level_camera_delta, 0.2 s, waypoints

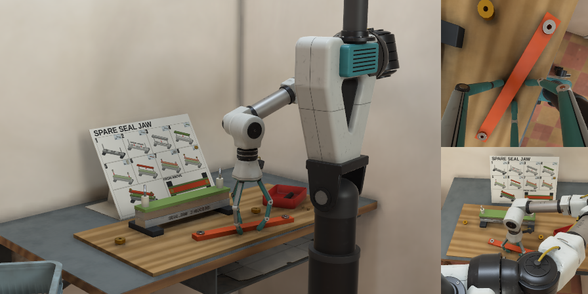R 76 650 1852, 0 100 0, 50 0 -87, 57, tips 0 -35 199, 30 17 199, -31 18 199. Base. Camera 674, 0 22 98, 100 0 0

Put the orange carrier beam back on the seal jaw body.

R500500500500500500479t500511500i490495500m510494500
